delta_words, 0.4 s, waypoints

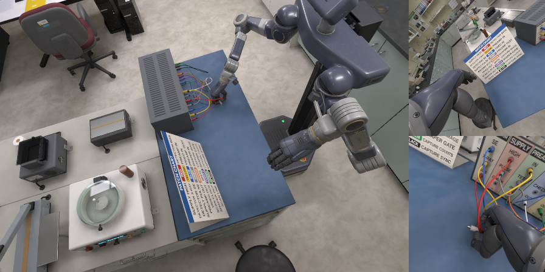R -46 1139 811, 10 97 -24, -92 0 -39, 0, tips 17 35 106, 19 56 107, 7 44 64, -10 41 57, -21 40 52. L 188 733 295, 0 100 0, 97 0 26, 96, tips 15 12 123, 21 -106 124, 4 -106 125, -13 -107 122, -28 -104 102. Base. Camera 1994, -11 88 46, 99 12 0

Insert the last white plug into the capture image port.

R right 13 up 10 away 32t502510495i502489494m500502498r500501498l500501499 L right 0 B500500500
